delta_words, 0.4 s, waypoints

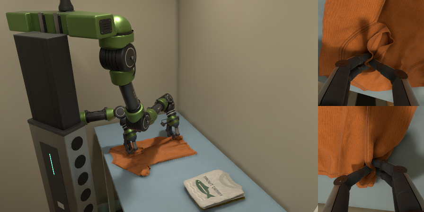R 60 868 1519, 0 100 0, -61 0 79, 0, tips 0 -6 140, 12 8 143, -12 9 144. L -185 869 1367, 1 100 0, 65 -1 -76, 0, tips 0 4 140, 12 -7 143, -12 -8 144. Base. Camera 1693, -1 39 92, 100 3 0

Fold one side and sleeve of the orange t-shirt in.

R right 0t500515492i500485494m500485494 L right 2 near 3t500485492i500515493m500515493 B500500500
